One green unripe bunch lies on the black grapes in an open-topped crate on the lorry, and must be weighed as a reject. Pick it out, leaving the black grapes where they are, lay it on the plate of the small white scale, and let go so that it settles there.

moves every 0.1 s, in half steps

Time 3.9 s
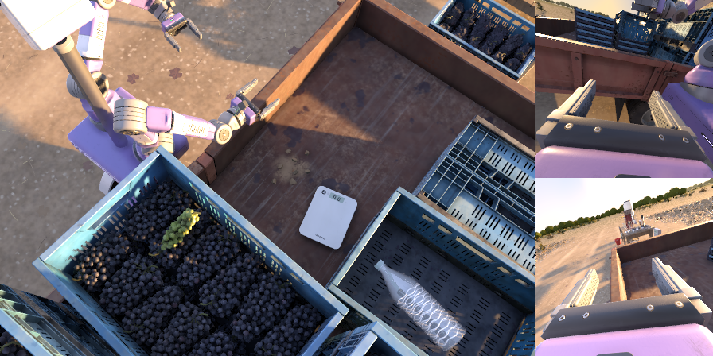C569 R507858470569507572572506430094e407809416 L430906553565511425425496434094e355846560

hold
R500496500 L500498500
R500488500e500488500 L500488500e500488500
R500478500e501476501 L500476500e500476500
R500468500e503464500 L500466500e500466500
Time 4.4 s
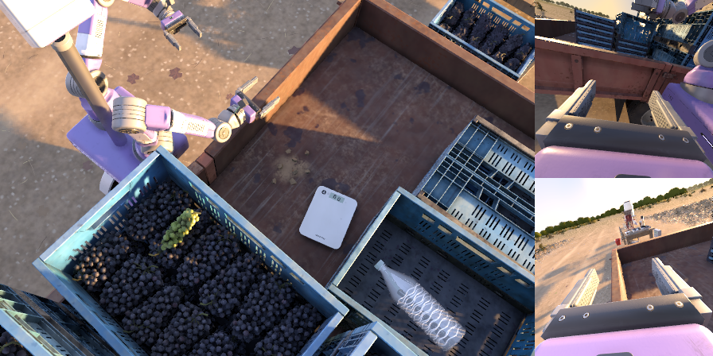C569 R507854470569507572571506430094e407806416 L430902553565511425425496434094e354844560

R500460500e499460499 L500460500e500460500
R500448500e493458499 L500450500e499452499
R500448500e493458499 L500448500e499452496
R500454500e497458500 L500454500e499456499
R500458500e500458500 L500458500e500458500
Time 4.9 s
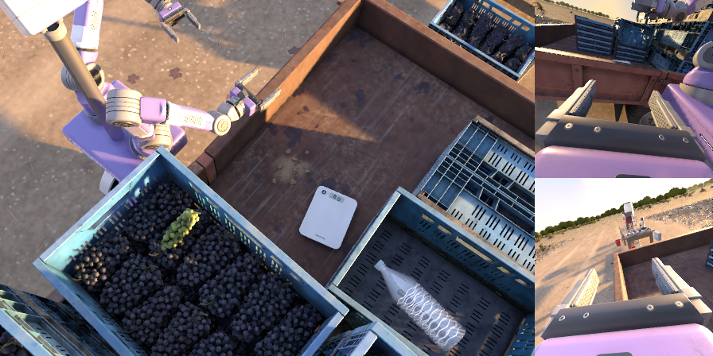C569 R506842470569507572571506430094e406795416 L430891553565511425425496434094e354832559

R500458500e500458500 L500458500e500458500
R500458500e500458500 L500458500e500458500
R500460500e503458500 L500460500e500460500
R500460500e501458501 L500460500e500460500
R500458500e500458500 L500458500e500458500
